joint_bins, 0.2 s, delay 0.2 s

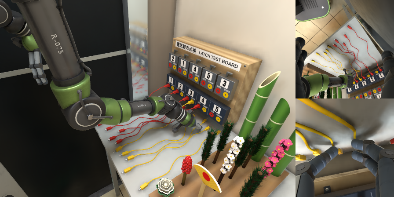R joints 55 -2 75 -56 -45 -37, 328 -671 803, 49 -57 -66, 82 56 12, 22, tips 0 -20 146, 12 19 146, -12 19 146. L joints -60 -2 140 -25 -94 -144, 309 -91 1113, 8 -21 -97, 96 -26 14, 126, tips 0 75 145, 12 -74 147, -12 -74 147. Torso joints 727. Base. Camera -282 -404 1370, 83 -4 -56, -5 -100 0

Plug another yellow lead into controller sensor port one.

127 118 138 128 128 128 46 128 128 128 128 128 128 128 128 128 128 128 128 128 128 128 255 128 128 128 128 128 128 128 128 128 128 128 128 128
